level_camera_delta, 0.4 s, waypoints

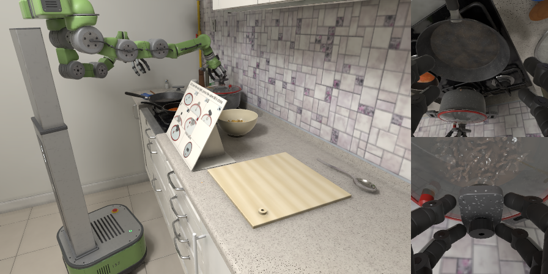R 79 326 1694, 37 88 30, -63 0 78, 47, tips 18 -31 146, 18 32 146, -18 25 146, -18 -23 146. L -435 298 1878, 47 88 -8, 18 0 98, 90, tips 19 52 147, 18 -54 146, -18 -53 147, -18 53 146. Base. Camera 1429, -1 39 92, 100 3 0

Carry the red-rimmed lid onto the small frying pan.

R483470487500500500521t500488501i500509500m500518500r500481500 L500500500500500500499t500500500i500500500m500500500r500500500 B500500500
